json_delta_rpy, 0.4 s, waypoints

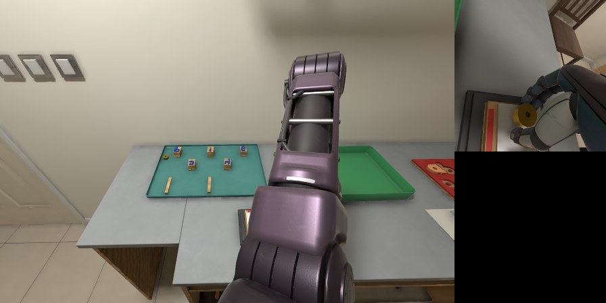R -2 -516 54, 8 0 -100, -100 2 -8, 31, tips 13 18 105, 20 61 106, 5 61 105, -9 34 55, -18 33 50. Base. Head -59 40. Camera 94 -76 610, 39 -65 -65, -86 -52 0

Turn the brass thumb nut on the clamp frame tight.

{"arm": {"position": {"x": -1.8, "y": -0.9, "z": 0.5}, "rotation": {"roll": 0.1, "pitch": 0.0, "yaw": 0.0}, "thumb": {"thumb_x": -0.1, "thumb_y": -0.1, "thumb_z": 0.0}, "index": {"index_x": 0.0, "index_y": 0.2, "index_z": 0.0}, "little": {"little_x": 0.2, "little_y": 0.0, "little_z": 0.1}}, "base": {"forward": 0.1, "left": 0.0, "turn_left": 0.0}}
